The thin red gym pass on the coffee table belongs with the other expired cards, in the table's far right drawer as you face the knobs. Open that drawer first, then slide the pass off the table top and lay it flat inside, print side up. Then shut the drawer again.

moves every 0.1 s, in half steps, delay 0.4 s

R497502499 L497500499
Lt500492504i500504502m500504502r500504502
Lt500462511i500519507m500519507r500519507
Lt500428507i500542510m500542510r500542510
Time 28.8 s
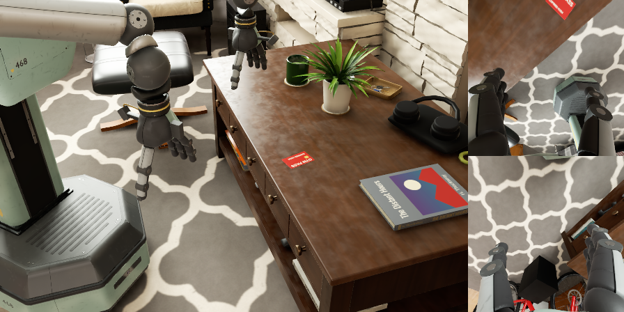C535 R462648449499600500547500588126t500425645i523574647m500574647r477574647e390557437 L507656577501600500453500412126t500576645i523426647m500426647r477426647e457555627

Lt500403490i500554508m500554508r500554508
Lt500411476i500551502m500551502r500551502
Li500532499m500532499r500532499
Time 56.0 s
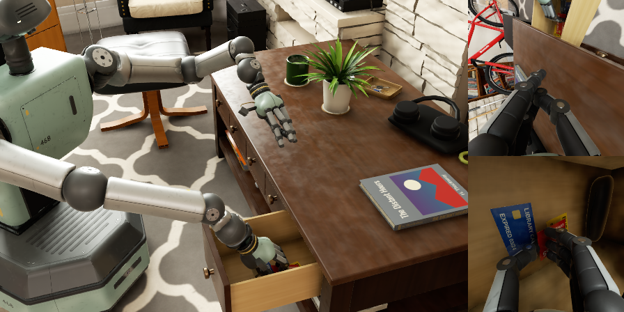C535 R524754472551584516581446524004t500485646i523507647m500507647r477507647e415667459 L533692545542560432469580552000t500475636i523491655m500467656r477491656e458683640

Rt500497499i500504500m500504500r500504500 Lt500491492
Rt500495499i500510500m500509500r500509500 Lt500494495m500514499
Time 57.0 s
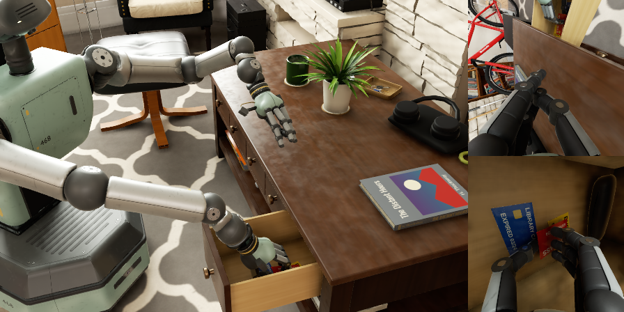C535 R524754472550585515581447524017t500481645i523516647m500516647r477516647e416667460 L533692545542560432469580552000t500474636i523491655m500466656r477491656e458683640

R479494494 Lt500494494
R482472495
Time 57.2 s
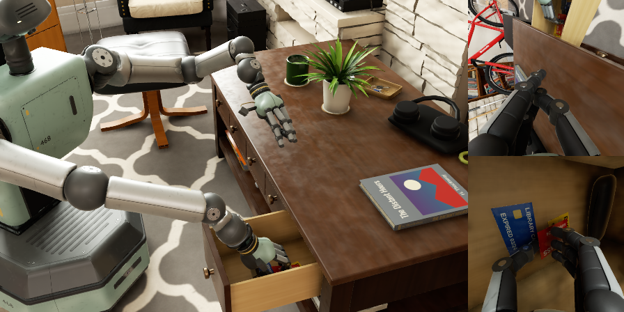C535 R524754472550585515581447525017t500481645i523516647m500516647r477516647e416667460 L533692545542560432469580552000t500475636i523491655m500467656r477491656e458683640

R482448495501500497500
R470428493502500493500e470444438
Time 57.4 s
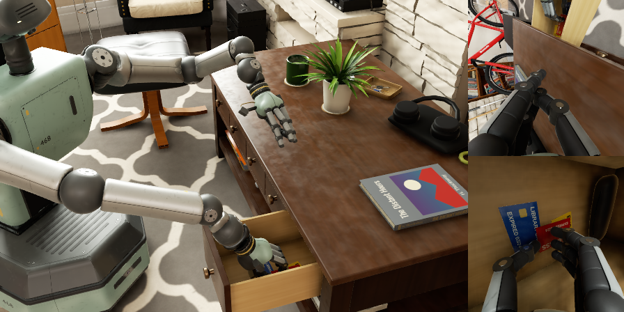C535 R521754471551585515581447524016t500482645i523516647m500516647r477516647e414665454 L533692545542560432469580552000t500474636i523491655m500467656r477491656e458683640

R455418491503500489500e451436421
R446412490504500486500
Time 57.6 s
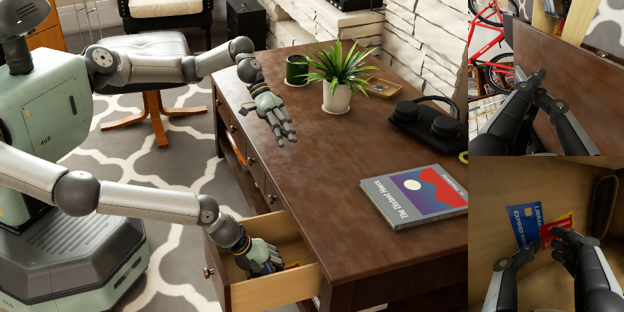C535 R519753471551585515581447524016t500482645i523516647m500516647r477516647e413665452 L533692545542560432469580552000t500474636i523491655m500467656r477491656e458683640

R444414491506500486500 Lt500494495
R444418491506498486500
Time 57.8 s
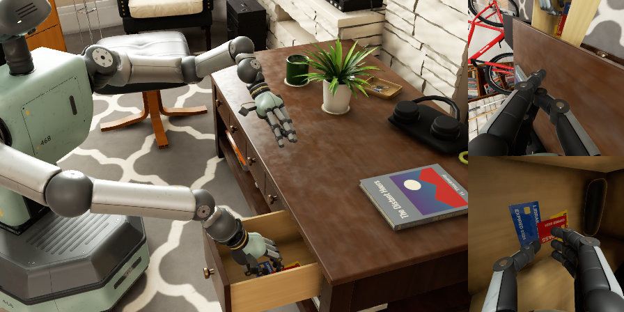C535 R517746471552584515580446524016t500482645i523516647m500516647r477516647e411661448 L533692545542560432469580552000t500475636i523491655m500467656r477491656e458683640

R446416490506498486500e433460444
R456432493505500490500 Lt500494496m500514498
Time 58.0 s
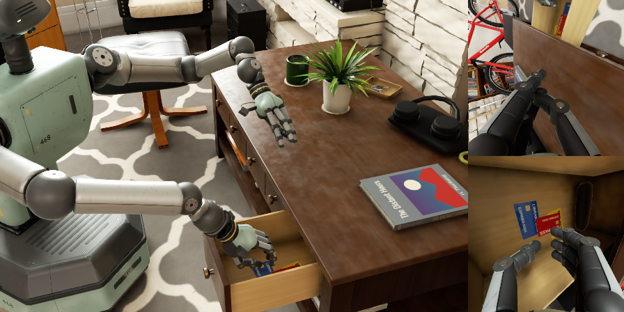C535 R511733469558580516577440523016t500482645i523516647m500516647r477516647e402651434 L533692545542560432469580552000t500475636i523491655m500467656r477491656e458682640

R469456495502500493500
R484476497 Lt500493494
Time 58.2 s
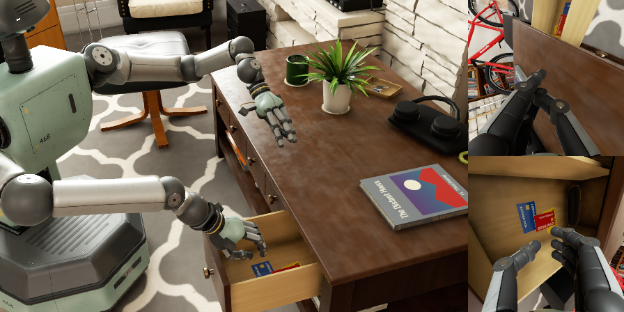C535 R506726468561577518574437522016t500482645i523516647m500516647r477516647e398649430 L533692545542560432469580552000t500475636i523491655m500467656r477491656e458682640

Lt500495495m500514499
hold
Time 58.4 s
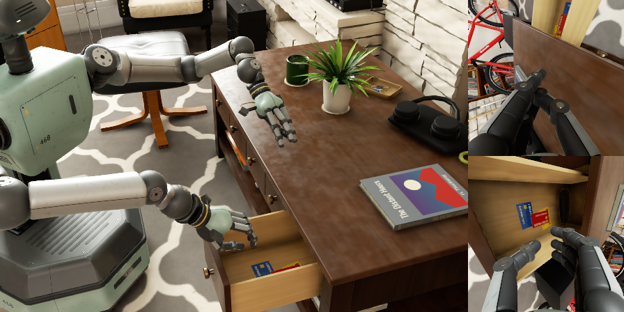C535 R501717467565574519571432521016t500482645i523516647m500516647r477516647e390645423 L533692545542560432469580552000t500475636i523491655m500467656r477491656e458683640

Lm500514500
R494502500502500499500 Lt500495495
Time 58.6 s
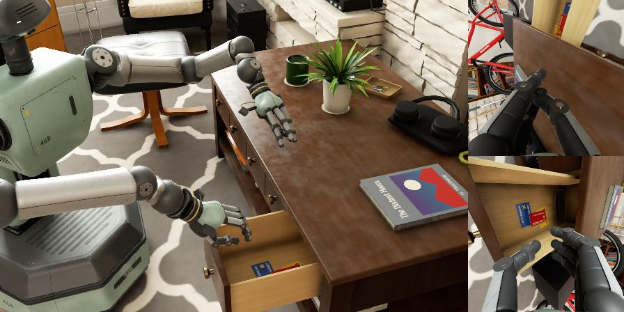C535 R498713467567572519569431521016t500482645i523516647m500516647r477516647e386643420 L533692545542560432469580552000t500474636i523491655m500467655r477491656e458683640

R473506494504500492500
R446512488505500484500 Lm500514499
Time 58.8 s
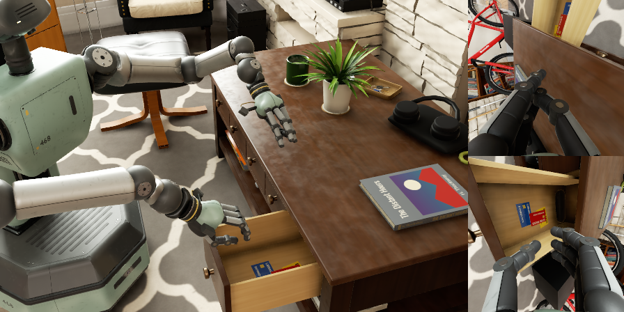C535 R498713467566572519569431521016t500482645i523516647m500516647r477516647e385643420 L533692545542560432469580552000t500475636i523491655m500467656r477491656e458683640

R420518482507500477500e408534443 Lt500494495m500518497
R405520480508498472500e385540443 Lm500514498
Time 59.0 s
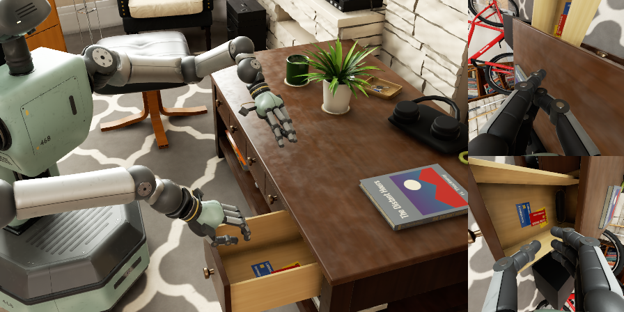C535 R497713467566572520569431521016t500482645i523516647m500516647r477516647e385643419 L533692545542560432469580552000t500475636i523491655m500467656r477491656e458683640

R398526478510498472500e375552450
R401532479510500472500e374560463 Lm500513499e503498497
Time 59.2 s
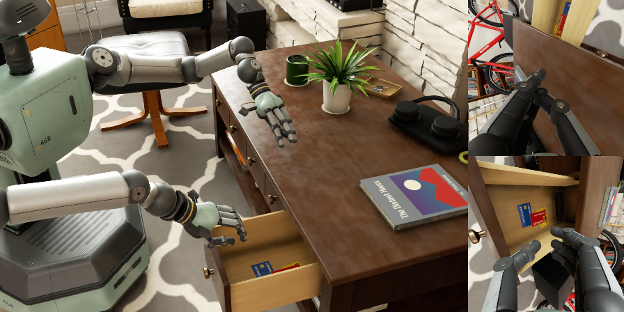C535 R492714466571568521565426519016t500482645i523516647m500516647r477516647e378646414 L533692545542560432469580552000t500476636i523491655m500467656r477491656e458683640

R417548483509500470500e397566481 Lt500493494
R433574488508498472500e427574494 Lt500494494
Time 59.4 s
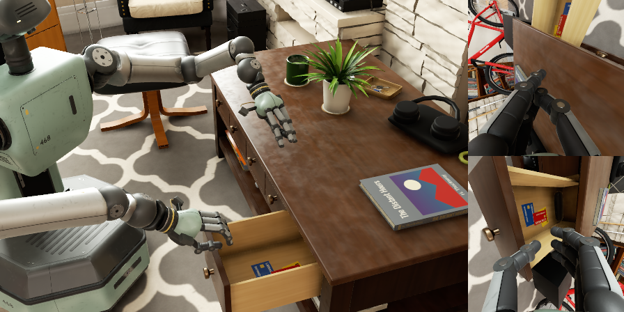C535 R485715464575562522559421518016t500482645i523517647m500516647r477516647e372648411 L533692544542560432469580552000t500476636i523491655m500468656r477491656e458683640

R461594491507500477500e472574505 Lm500513500
R488602495505500482500e512566511
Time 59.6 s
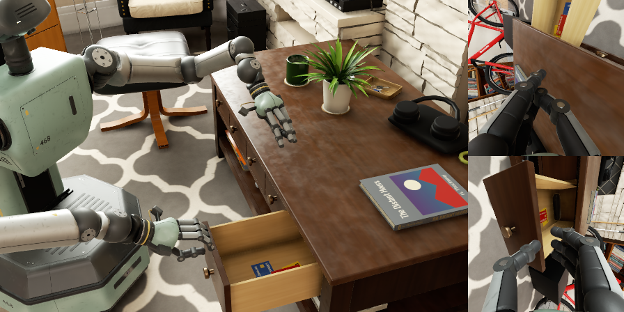C535 R471718462583550525548413514016t500482645i523517647m500516647r477516647e352657404 L533692545542560432469580552000t500475636i523491655m500468656r477491656e458683640

R503594501504500486500e530562515 Lt500494495m500514499
R510578505503500489500e533558519 Lt500492493
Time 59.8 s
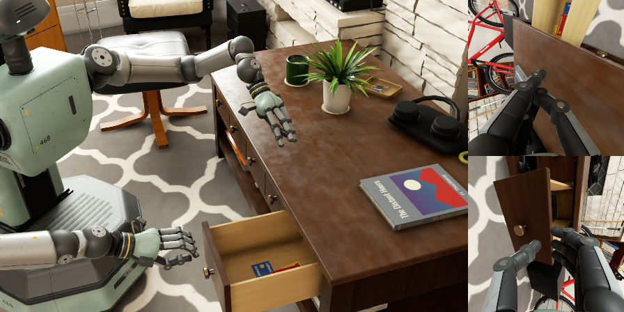C535 R464725460588540527539409511016t500482645i523517647m500516647r477516647e343665403 L533692545542560432469580552000t500475636i523491655m500468656r477491656e458683640

R520550508501500491500e535540516 Lt500490491m500517497
R530522509 Lt500493494m500513498
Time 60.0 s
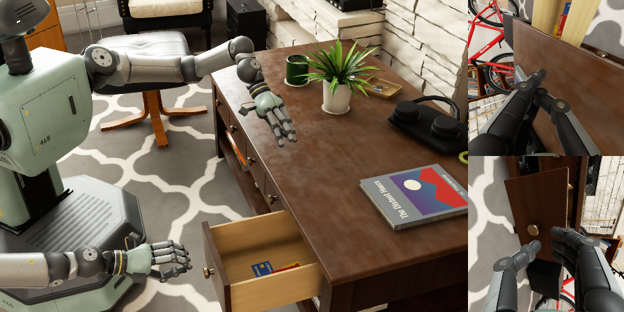C535 R462733460590535527534406510016t500482645i523517647m500516647r477516647e342669403 L533692545542560432469580552000t500476636i523491655m500467656r477491656e458683640

R535508512 Lt500493495
R538502513 Lt500492495
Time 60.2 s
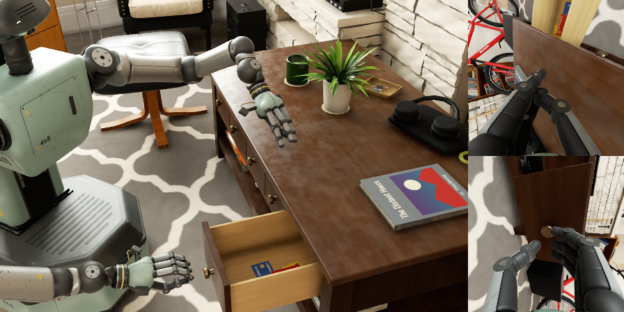C535 R463745460591530527528405508016t500482645i523517647m500516647r477516647e347679406 L533692544542560432469580552000t500476636i523491655m500468656r477491656e458683640

R549500516 Lt500493495
R565500519 Lt500494495
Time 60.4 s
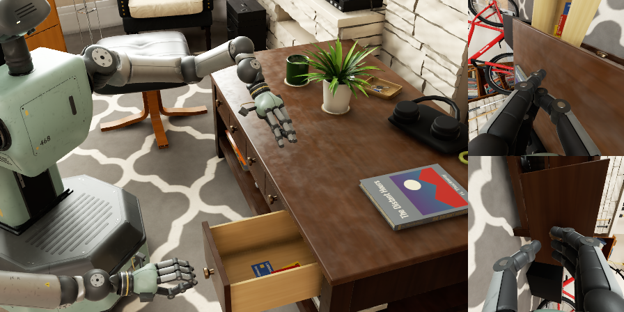C535 R466747461592528527527404508016t500482645i523517647m500516647r477516647e351682408 L533692544542560432469580552000t500475636i523491655m500468656r477491656e458683640

R586502527m500507504 Lt500494494m500514499
R598502529m500509505e581508535 L500504500
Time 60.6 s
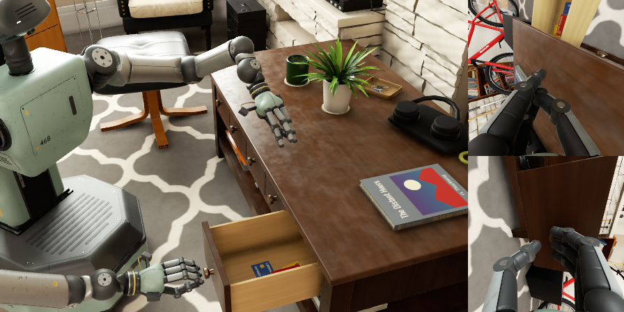C535 R470748462592528528527404508013t500482645i523517647m500514645r477516647e355683409 L533692544542560432469580552000t500475636i523491655m500468656r477491656e458683640

R601502532m500511506e585506542 L500502500
R598502531m500512507e579504544
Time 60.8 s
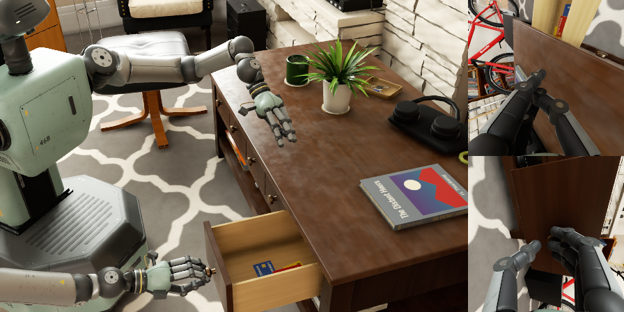C535 R474747463592528527526404508009t500482645i523517647m500510643r477516647e356683409 L533691544542560432469580552000t500474636i523491655m500467656r477491656e458683640

R598500531m500514507e579508550
R598500531m500515507e574508554 Lt500494495
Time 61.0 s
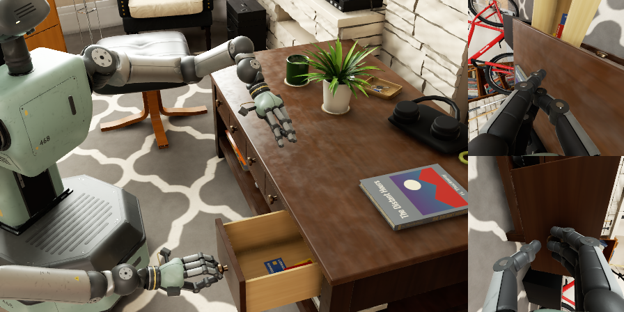C535 R486748467592528528526404508009t500482645i523517647m500509643r477516647e367685414 L533692544542560432469580552000t500474636i523491655m500467656r477491656e458683640

R598498531m500516507e574510560
R596498532m500517507e572508565
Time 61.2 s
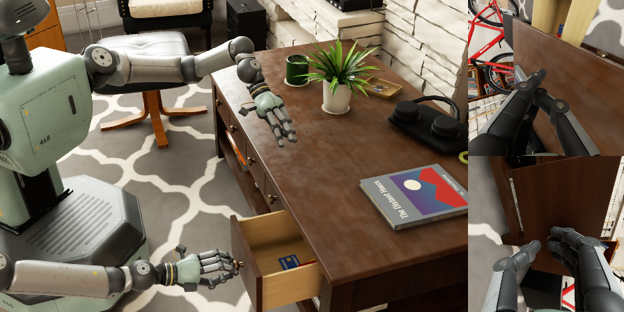C535 R496748470592528528526404508010t500482645i523517647m500510643r477516647e375686419 L533692545542560432469580552000t500474636i523491655m500467656r477491656e458683640

R590496530502500499500m500518506e566508569 Lt500494496
R578496527m500518506 Lt500495496m500514498
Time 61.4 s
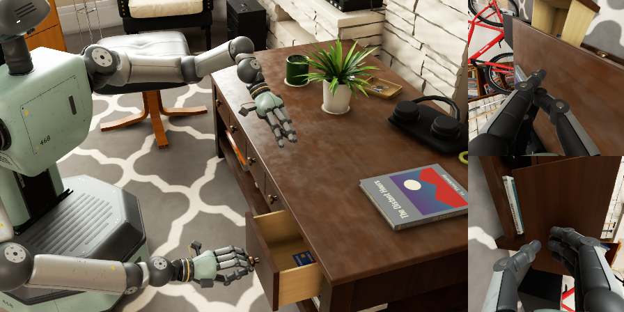C535 R506748473592528528527404508010t500482645i523517647m500510644r477516647e383688424 L533692544542560432469580552000t500474636i523491655m500467656r477491656e458683640

R559496521m500519506 Lt500493494
R541494516m500520506 Lt500495496
